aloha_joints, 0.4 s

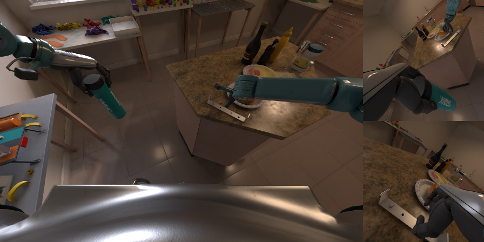R joints 85 45 -104 107 39 -80 114, 517 -241 986, 8 8 -99, 80 -61 2, 17, tips 17 24 105, 17 69 106, 6 43 73. L joints 65 73 -48 117 89 -70 0, 439 291 1151, 0 0 -100, -76 65 0, 47, tips 17 -13 125, 24 -75 126, 6 -75 124. Torso joints 404. Base. Head 0 57. Camera 109 0 1447, 54 0 -84, 0 -100 0
[1.136, 1.270, -0.842, 2.035, 1.548, -1.213, 0.008, 0.49, 0.017, -0.013, 0.125, 0.024, -0.075, 0.126, 0.006, -0.075, 0.124, 1.481, 0.782, -1.807, 1.876, 0.673, -1.391, 1.991, 0.18, 0.017, 0.024, 0.105, 0.017, 0.069, 0.106, 0.006, 0.043, 0.073, 0.404, 0.000, 0.000, 0.000, 0.002, 1.000]

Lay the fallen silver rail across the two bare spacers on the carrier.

[1.138, 1.270, -0.841, 2.037, 1.549, -1.216, 0.010, 0.34, 0.020, -0.051, 0.114, 0.022, -0.056, 0.121, 0.006, -0.057, 0.118, 1.410, 0.692, -1.834, 1.739, 0.675, -1.382, 1.932, 0.24, 0.016, 0.020, 0.106, 0.016, 0.073, 0.107, 0.006, 0.043, 0.075, 0.404, 0.000, 0.000, 0.000, 0.001, 0.999]
